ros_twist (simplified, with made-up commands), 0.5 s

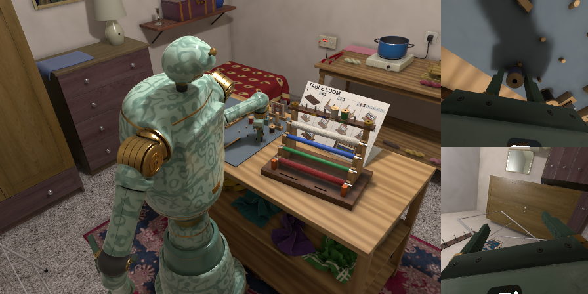R -229 -271 786, -80 45 40, -14 52 -85, 110. L 101 584 816, 0 0 -100, -15 99 0, 42. Base. Camera 627 -808 1767, -40 73 -56, 90 44 -7

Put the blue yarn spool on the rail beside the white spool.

right_twist: {linear: {x: 0.000, y: 0.000, z: 0.000}, angular: {x: 0.00, y: 0.00, z: 0.00}}
right_gripper: {position: 0.110}
left_twist: {linear: {x: 0.000, y: 0.000, z: 0.000}, angular: {x: 0.00, y: 0.00, z: 0.00}}
left_gripper: {position: 0.000}
cmd_vel: {linear: {x: 0.000, y: 0.000}, angular: {z: 0.000}}
